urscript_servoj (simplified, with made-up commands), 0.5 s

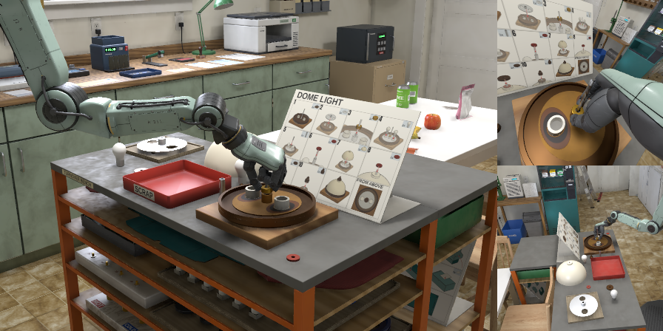R joints 24 11 83 17 -57 4, 653 -159 92, 15 30 -94, 90 -44 0, 12, tips 21 34 148, 21 76 150, 8 54 76, -13 51 67. Torso joints 836. Base. Camera 147 -1456 606, 32 90 -31, 94 -34 -1
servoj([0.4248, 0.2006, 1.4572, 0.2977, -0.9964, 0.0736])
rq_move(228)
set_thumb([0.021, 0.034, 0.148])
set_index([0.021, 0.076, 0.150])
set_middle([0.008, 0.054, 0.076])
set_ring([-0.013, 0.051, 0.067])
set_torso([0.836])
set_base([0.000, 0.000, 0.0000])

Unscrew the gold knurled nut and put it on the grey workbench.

servoj([0.5267, 0.4024, 1.1635, 0.6557, -1.2356, -0.6357])
rq_move(255)
set_thumb([0.019, 0.047, 0.144])
set_index([0.023, 0.063, 0.146])
set_base([0.000, 0.000, 0.0003])
